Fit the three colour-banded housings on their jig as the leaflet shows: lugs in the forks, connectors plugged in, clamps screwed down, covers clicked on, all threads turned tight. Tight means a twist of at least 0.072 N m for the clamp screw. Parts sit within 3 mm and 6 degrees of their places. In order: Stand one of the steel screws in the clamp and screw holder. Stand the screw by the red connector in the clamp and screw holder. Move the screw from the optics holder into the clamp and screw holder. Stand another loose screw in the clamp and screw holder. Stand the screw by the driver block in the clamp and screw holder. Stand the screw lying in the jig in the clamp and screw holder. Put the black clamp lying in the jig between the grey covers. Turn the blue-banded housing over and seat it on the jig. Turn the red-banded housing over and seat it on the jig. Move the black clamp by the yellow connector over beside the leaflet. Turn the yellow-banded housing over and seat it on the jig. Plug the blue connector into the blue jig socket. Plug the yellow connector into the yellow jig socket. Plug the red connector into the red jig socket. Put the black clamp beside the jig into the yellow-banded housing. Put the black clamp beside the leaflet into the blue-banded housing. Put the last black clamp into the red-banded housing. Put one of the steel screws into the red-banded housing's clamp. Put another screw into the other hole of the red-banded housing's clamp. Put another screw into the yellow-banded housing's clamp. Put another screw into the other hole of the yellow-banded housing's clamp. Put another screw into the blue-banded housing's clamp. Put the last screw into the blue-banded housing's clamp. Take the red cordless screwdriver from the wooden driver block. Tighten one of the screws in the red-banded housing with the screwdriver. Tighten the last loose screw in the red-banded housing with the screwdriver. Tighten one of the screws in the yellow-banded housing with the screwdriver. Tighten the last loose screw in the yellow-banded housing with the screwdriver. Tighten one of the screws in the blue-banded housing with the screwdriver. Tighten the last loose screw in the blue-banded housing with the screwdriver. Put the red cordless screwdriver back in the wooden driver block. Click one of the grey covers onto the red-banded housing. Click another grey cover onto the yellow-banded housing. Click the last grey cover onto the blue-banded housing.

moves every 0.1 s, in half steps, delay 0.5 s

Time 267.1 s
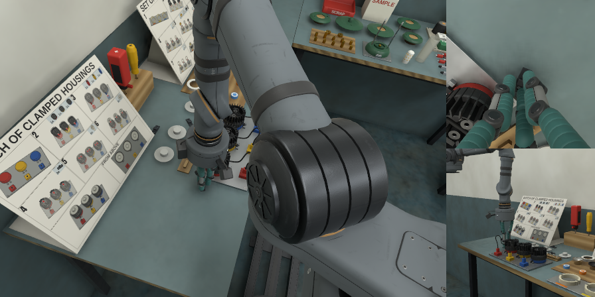C551 R506674360499600501473501404012e507542356

R534484590499522502500
R538500599500520500500
R539502600500520500500
R539500597502520501500
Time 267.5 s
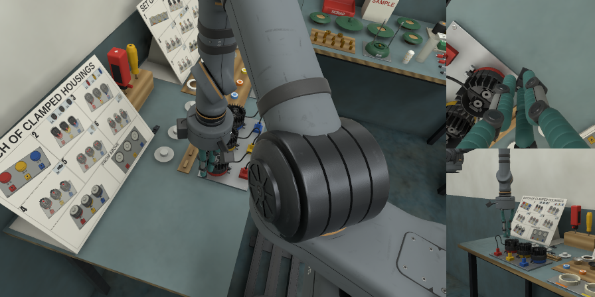C551 R507660363500600501464501407012e509530352

R536502591503518499500
R525514567503516499500
R516526542502514501500
R505520518
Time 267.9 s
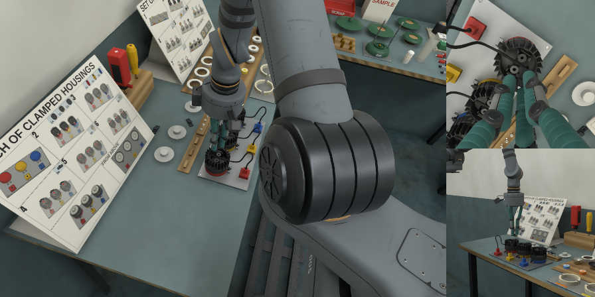C551 R515657382500600499449499414012e519528357

R501506506
R500500500503500499500
hold
R500500500
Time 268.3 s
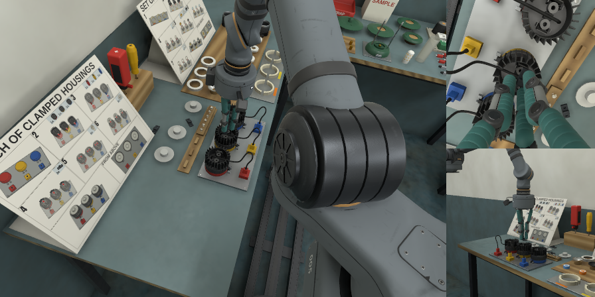C551 R522659400500600499437499422012e527537366

R500502500
R501508498500506500500
R502516497501510498500
R501518498501510498500
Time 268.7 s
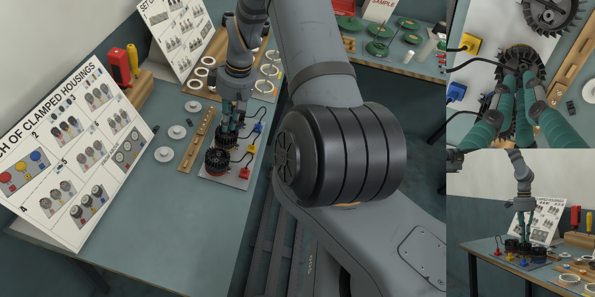C551 R522660400500600501436500423012e527538366

R500514500
R500512500500502500500
R500508500
R500506500
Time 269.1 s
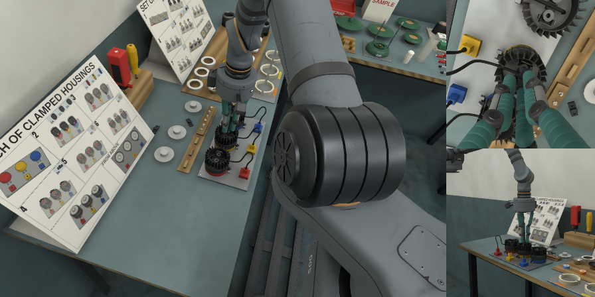C551 R523661400500600501434500425012e527539366

hold
hold
hold
hold
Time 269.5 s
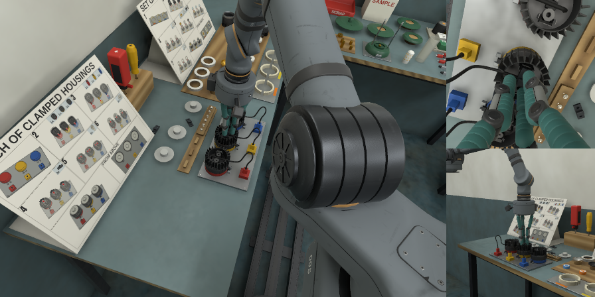C551 R523664400500600501431501427012e527541367

R500500500
R500496500
R498490499
R498488499
R500492500
hold
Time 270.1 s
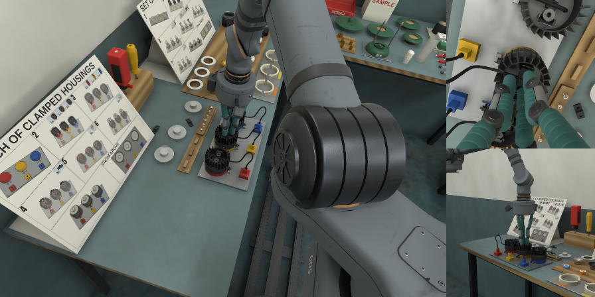C551 R523664400500600501431501427012e527541367

hold
R500506500500498500500
R500510500501496498500
R502512501501496498500
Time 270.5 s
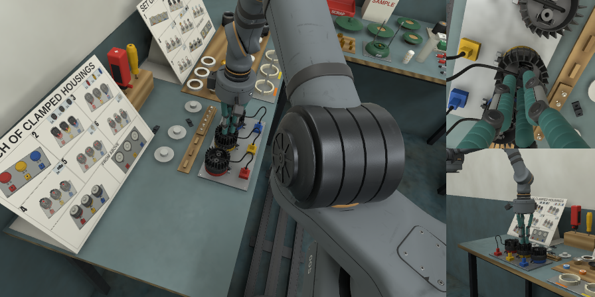C551 R523662400500600501431501427012e527540366

R500508500
R500504500
hold
hold
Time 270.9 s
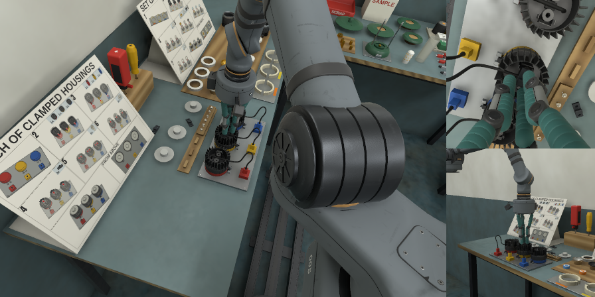C551 R523664400501600501432501426012e527541367

hold
hold
R500502500500500500510
R500502500500500500505
hold
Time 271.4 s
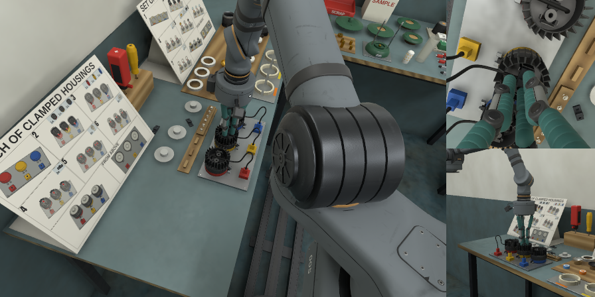C551 R523665400501600501433502426012e527541367

hold
R500488500
R500466500
R500442500
R500424500
R500414500
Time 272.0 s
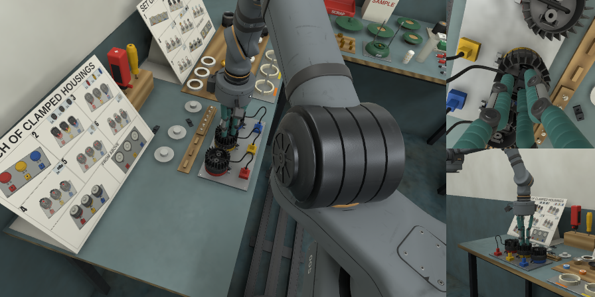C551 R523665400501600501433502426017e527542367

R500410500
R500420500
R500438500
R500460500
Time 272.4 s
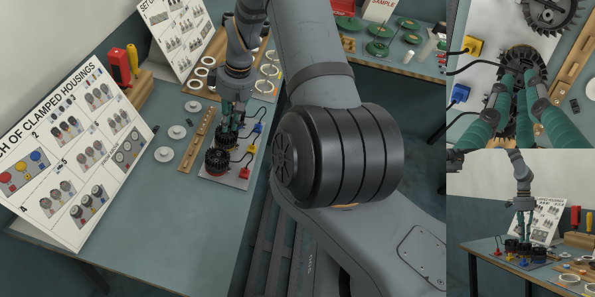C551 R523656400501600502433502426017e527532363

hold
hold
hold
R500500500
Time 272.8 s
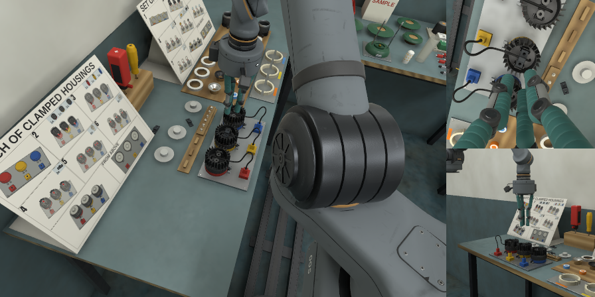C551 R523638400501600502433502426017e528521357

B500495500
B500483500
B500467500
B500458500
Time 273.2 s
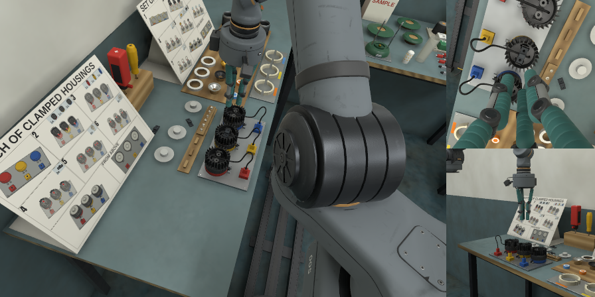C551 R523634400501600501433502426017e528520357

B500459500
B500469500
B500486500
hold
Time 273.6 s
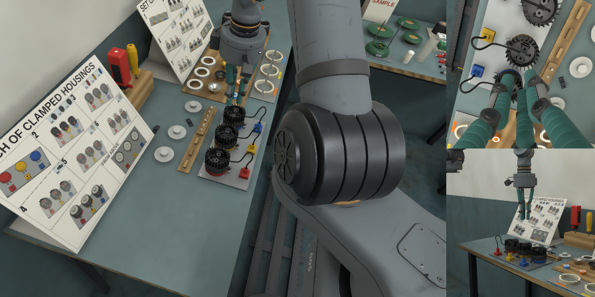C551 R524634403501600502433502426017e530520363

hold
hold
hold
hold
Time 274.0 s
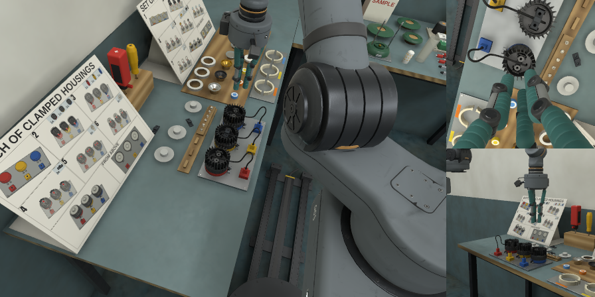C551 R529635420501600501433501426017e534520376

hold
hold
hold
hold
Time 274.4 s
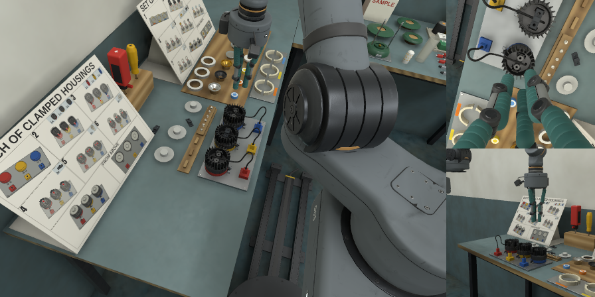C551 R528634419501600502433502426017e534520376

hold
R500508500e500508500
R500524500e500524500
R500540500e500538500
